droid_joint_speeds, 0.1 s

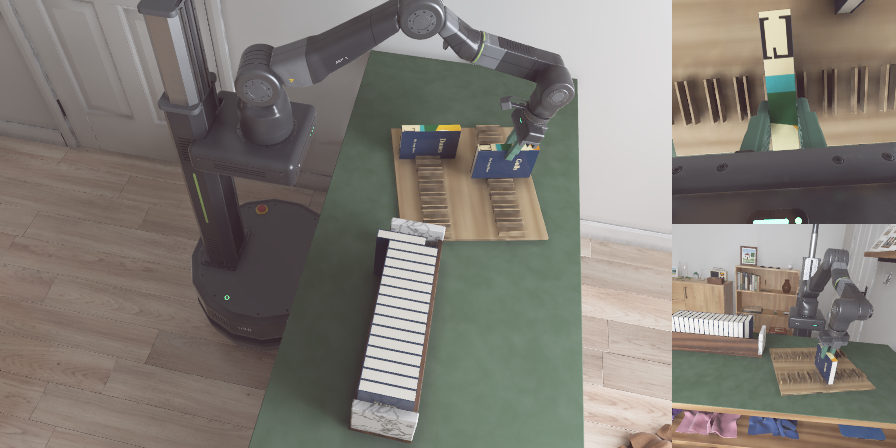R joints -10 68 39 -1 89 -5, 715 43 122, -27 -6 -96, -25 97 1, 24. Torso joints 504. Base. Camera 531 -1148 1281, -14 59 -80, 97 23 0

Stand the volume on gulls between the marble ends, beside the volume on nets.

[0.07, -0.63, 0.72, -0.02, -0.50, -0.03, 1.00, 0.000, 0.000, 0.000, 0.00]
